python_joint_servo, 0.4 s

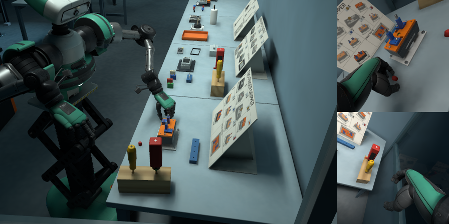R joints 137 101 -110 127 -99 80 -153, 399 -376 275, 0 0 -100, 100 1 0, 65, tips 15 6 124, 23 87 126, 6 87 125, -10 40 66, -21 39 59. L joints 62 66 -86 126 31 -55 63, 424 168 15, 1 0 -100, -97 24 -1, 19, tips 15 -23 124, 15 -70 125, 6 -43 74, -9 -40 67, -21 -39 60. Torso joints 298. Base. Camera 975 -943 883, -36 75 -55, 90 43 0
right.servo_j([2.394, 1.762, -1.920, 2.219, -1.732, 1.389, -2.675])
right.gripper.move(0.065)
right.move_thumb(0.015, 0.006, 0.124)
right.move_index(0.023, 0.087, 0.126)
right.move_middle(0.006, 0.087, 0.125)
right.move_ring(-0.010, 0.040, 0.066)
right.move_little(-0.021, 0.039, 0.059)
left.servo_j([1.089, 1.160, -1.509, 2.203, 0.535, -0.961, 1.092])
left.gripper.move(0.019)
left.move_thumb(0.015, -0.023, 0.124)
left.move_index(0.015, -0.070, 0.125)
left.move_middle(0.006, -0.043, 0.074)
left.move_ring(-0.009, -0.040, 0.067)
left.move_little(-0.021, -0.039, 0.060)
torso.move(0.298)
base.move(0.000, 0.000, 0.000)

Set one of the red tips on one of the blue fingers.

right.servo_j([2.393, 1.758, -1.921, 2.217, -1.732, 1.388, -2.674])
right.move_thumb(0.014, 0.006, 0.125)
right.move_middle(0.006, 0.088, 0.125)
left.servo_j([1.083, 1.154, -1.510, 2.189, 0.539, -0.949, 1.089])
left.move_middle(0.006, -0.043, 0.075)
